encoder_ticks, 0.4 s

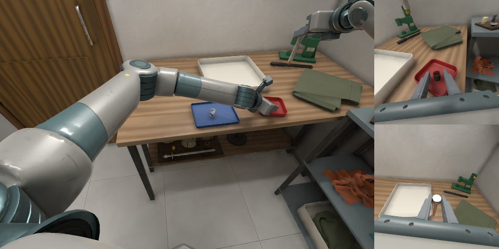R joints 87 26 -68 77 -125 57 30, 913 -103 297, 79 31 -52, 37 -93 0, 28. L joints 80 16 -100 84 -151 37 67, 814 -89 30, 69 -48 -53, -57 -82 0, 41. Torso joints 615. Base. Head 22 47. Camera 131 30 540, 63 26 -73, 38 -93 0
3042,2346,1278,2923,622,2701,2394,28,2960,2235,915,3000,324,2464,2809,41,615,0,0,2048,2301,2583

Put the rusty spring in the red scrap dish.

3042,2347,1278,2924,622,2701,2395,18,2960,2234,915,3001,324,2466,2808,51,615,0,0,2048,2301,2583
